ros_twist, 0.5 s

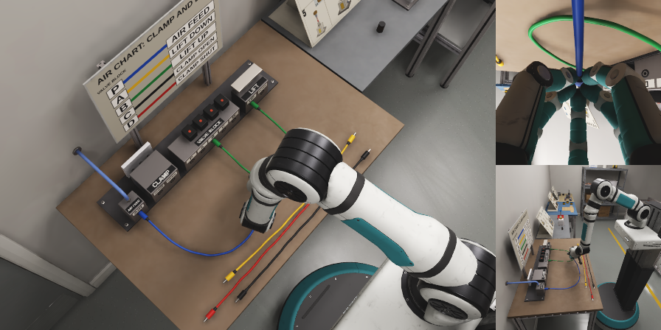R 534 -70 939, 34 -65 -68, 77 -22 60, 8, tips 0 -14 146, 16 -2 146, 6 8 145, -7 10 145, -10 -4 145. Base. Camera 240 367 2264, 25 -28 -93, -75 -66 0

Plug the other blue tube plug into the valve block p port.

twist: {linear: {x: 0.073, y: 0.068, z: 0.003}, angular: {x: 0.01, y: 0.02, z: 0.68}}
gripper: {position: 0.000}
thumb: {thumb_x: 0.000, thumb_y: 0.000, thumb_z: 0.000}
index: {index_x: -0.002, index_y: 0.001, index_z: 0.000}
middle: {middle_x: 0.000, middle_y: 0.000, middle_z: 0.000}
ring: {ring_x: 0.000, ring_y: -0.002, ring_z: -0.001}
little: {little_x: 0.002, little_y: 0.000, little_z: -0.001}
cmd_vel: {linear: {x: 0.000, y: 0.000}, angular: {z: 0.000}}
